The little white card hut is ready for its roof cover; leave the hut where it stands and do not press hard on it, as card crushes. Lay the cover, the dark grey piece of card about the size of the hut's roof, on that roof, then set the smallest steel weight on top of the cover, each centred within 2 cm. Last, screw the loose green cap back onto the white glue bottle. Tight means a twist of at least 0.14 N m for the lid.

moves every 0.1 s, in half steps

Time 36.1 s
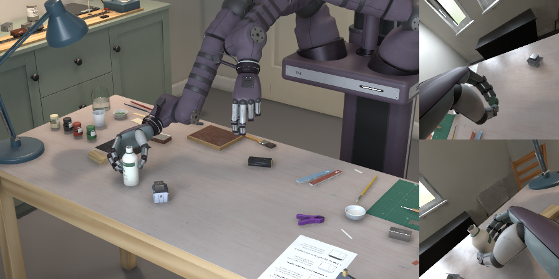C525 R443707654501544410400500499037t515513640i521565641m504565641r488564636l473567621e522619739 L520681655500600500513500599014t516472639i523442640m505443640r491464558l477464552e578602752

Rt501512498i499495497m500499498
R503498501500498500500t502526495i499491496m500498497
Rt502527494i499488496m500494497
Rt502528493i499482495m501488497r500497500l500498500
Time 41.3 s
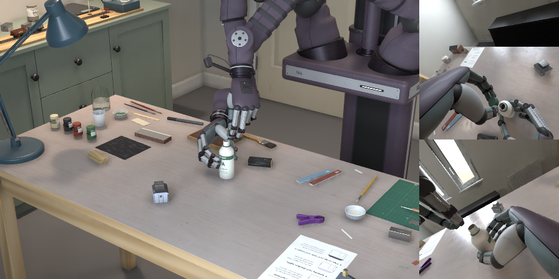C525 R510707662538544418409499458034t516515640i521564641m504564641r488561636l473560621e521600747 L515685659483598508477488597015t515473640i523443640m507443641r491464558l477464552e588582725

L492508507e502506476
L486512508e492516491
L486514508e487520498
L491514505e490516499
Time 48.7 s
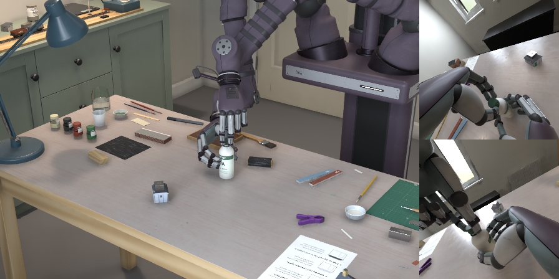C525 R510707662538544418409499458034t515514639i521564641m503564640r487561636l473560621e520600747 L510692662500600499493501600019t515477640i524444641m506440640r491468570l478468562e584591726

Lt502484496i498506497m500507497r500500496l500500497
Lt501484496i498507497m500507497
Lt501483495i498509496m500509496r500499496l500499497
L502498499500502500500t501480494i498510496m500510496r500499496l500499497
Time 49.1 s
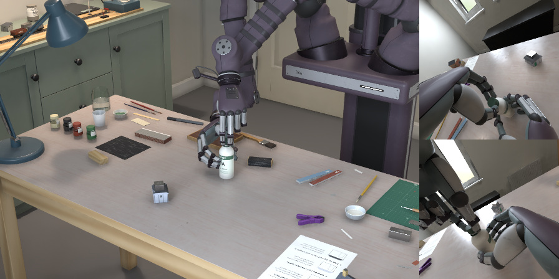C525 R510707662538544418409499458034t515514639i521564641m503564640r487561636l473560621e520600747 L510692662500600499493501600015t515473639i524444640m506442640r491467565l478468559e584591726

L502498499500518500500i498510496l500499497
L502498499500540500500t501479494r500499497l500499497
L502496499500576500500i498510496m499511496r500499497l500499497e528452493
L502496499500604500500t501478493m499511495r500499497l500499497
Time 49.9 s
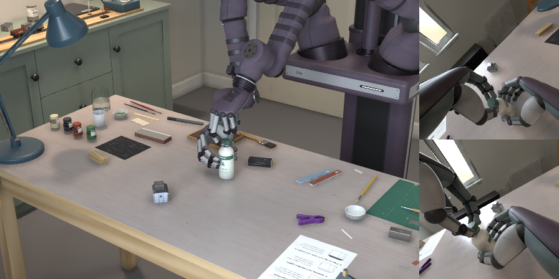C525 R509707662538543418409500458034t515515639i521564641m503564640r487561636l473560621e520600747 L510692662501600499576500565014t516473639i524445640m506443640r491464558l477465552e590581723

L502498499501632502500l500499500
L502498499501632502500
L503498498503634501500
L503498498503628501500
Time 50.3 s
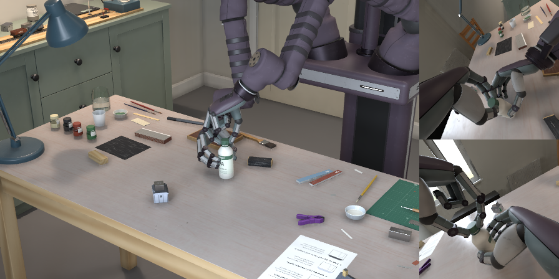C525 R509707662538543418409500458034t515515639i521564641m503564640r487561636l473560621e520600747 L510692662500600498597500478014t517474639i524445640m507443640r491464558l477464552e592587707

L506498499502604499500
L507498500502574499500t497471489i497513494
L505498501502542499500
Lt494472489m500511494
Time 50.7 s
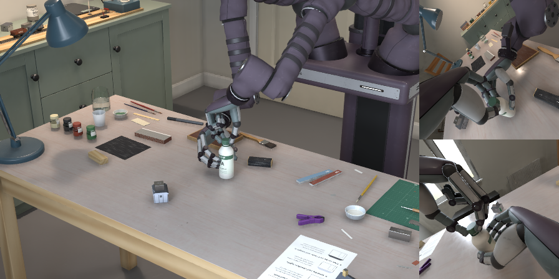C525 R509707662538543418409500458034t515514639i521564640m503563639r488561636l473560621e520600747 L510692662500600499573499432014t521472639i524443641m506444640r491464558l477464552e591599698

L503498501
Lt493473490
Rt497530493m501489497r501497499
hold
Lt492473490
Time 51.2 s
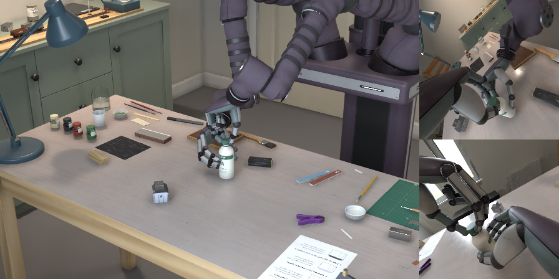C525 R509707662537544418409499458034t515514639i521564640m504563640r488561636l473560621e521600747 L510692662500600499572500431014t521472639i524443641m506444639r491464558l477464552e591600697

L501498502
hold
Lt491473490m500511495
hold
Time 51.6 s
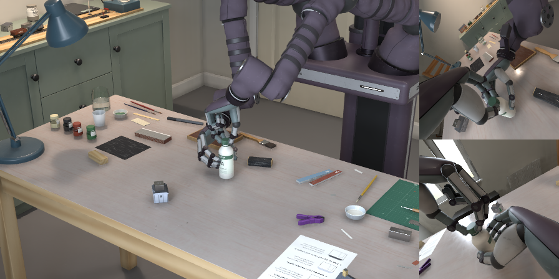C525 R509707662537543418409500458034t515514639i521564640m504563640r488561636l473560621e520600747 L510692662500600499572500431014t519472639i524443641m506443640r491464558l477464552e591600697

hold
L503498501500514500500
L503498501500522500500t491473490
L503500501502520499500
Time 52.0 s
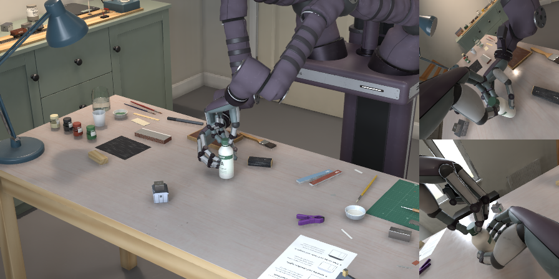C525 R509708662537544418409500458034t516514639i521564640m504563640r488560636l473560621e520600747 L510692662500600499566500425014t519472639i524443641m506443640r491464558l477464552e591602696

hold
hold
Lt490473490
hold
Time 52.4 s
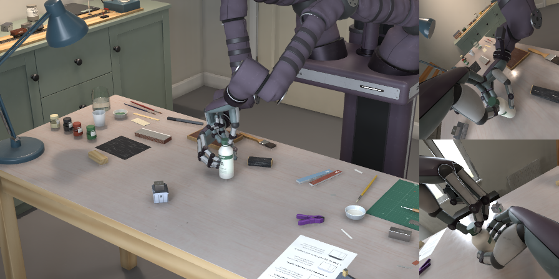C525 R509708662537544418409500458034t516514639i521564640m504563640r488560636l473560621e521600747 L510692662500600500565500424014t518472639i524443641m506443640r491464558l477464552e591604695

hold
hold
Lt494486496i498508497m500506497
Lt501500500i500500501m500501500
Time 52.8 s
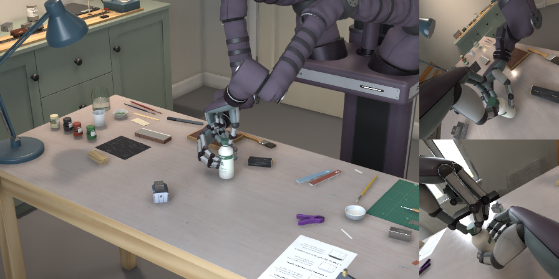C525 R509708662537544418409500458034t516514639i521564640m504563640r488560636l473560621e521600747 L510692662500600500565500424014t517473639i524443641m506443640r491464558l477464552e591604695

Lt500502500i500498500m500498500
Lt499503500i500496500m500495500
Lt498508500i500490499m500490500r500501503l500501502
Lt497508500i500492500m500493501r500502506l500502505
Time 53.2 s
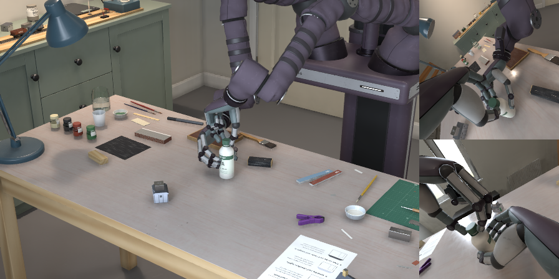C525 R510708662538544418409500458034t515514640i521563640m504563640r488561636l473560621e520600747 L510693662500600500564500424030t518480640i524435641m506435640r491465560l477465553e590605695

Lt497506500r500502506l500502505
Lt498501500i499500500m501500500r500501507l500501506
Lr500502506l501502505
Ll501502504
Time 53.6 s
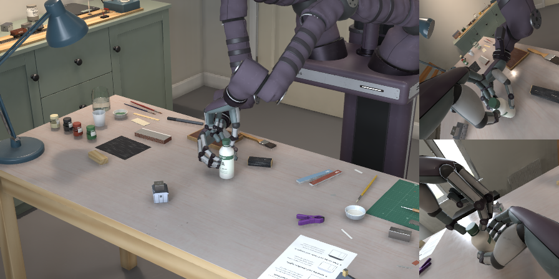C525 R510708662538544418409499458034t515514640i521563640m504563640r488561636l473560621e520600747 L510693662500600500564500423034t515483640i523434641m507434640r491467569l478468561e590605695

Lr500501502
Ll500500501
Lr500500501
hold
L503486501i500499500m500499500
L503468501498500501500
L508454498501492502500t500507500i500493500m500492500
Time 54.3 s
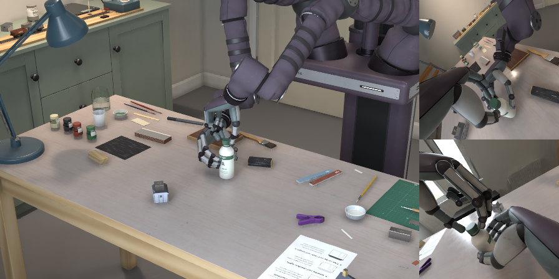C525 R510708662538544418409499458034t515514640i521563640m504563640r488561636l473560621e520600747 L510690662500600500564500424035t515483640i523433641m507433640r491468570l478468562e591603696

L517452493508476502500m500493500
R497500502 L527454482515460503500
R485484502 L537460476522448501500
R460476498500504500500 L546466471524440502500
